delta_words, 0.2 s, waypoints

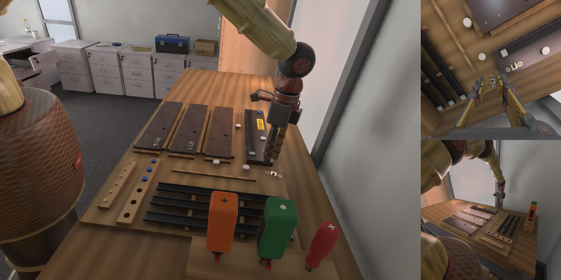R 204 403 539, -1 100 0, 51 1 86, 27. Base. Camera 487, 3 55 83, 100 -6 0

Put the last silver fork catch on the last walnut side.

R right 23 down 19 near 10 ccw 7 tipright 1 B500500500
